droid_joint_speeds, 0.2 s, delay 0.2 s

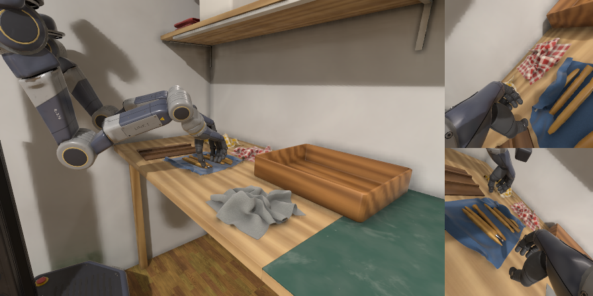R joints -26 23 46 94 15 -80 -47, 534 -194 815, 9 5 -99, 89 44 11, 34, tips 15 22 124, 21 71 125, 4 71 125, -12 71 122, -28 74 109. L joints -12 38 -18 67 -15 -70 31, 633 52 822, 9 10 -99, -99 -4 -10, 32, tips 14 -23 124, 21 -70 125, 4 -70 125, -12 -71 122, -28 -73 109. Torso joints 554. Base. Camera 226 -893 1070, 44 86 -27, 89 -46 1

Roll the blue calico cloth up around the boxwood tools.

[0.00, 0.00, 0.00, 0.00, 0.00, 0.00, 0.00, 0.64, 0.000, 0.000, 0.000, 0.000, 0.000, 0.000, 0.000, 0.000, 0.000, 0.000, 0.000, 0.000, 0.000, 0.000, 0.000, 0.14, -0.05, 0.08, 0.16, 0.29, 0.03, -0.28, 0.67, 0.000, 0.000, 0.000, 0.000, 0.000, 0.000, 0.000, 0.000, 0.000, 0.000, 0.000, 0.000, 0.000, 0.000, 0.000, 0.000, 0.000, 0.000, 0.00]
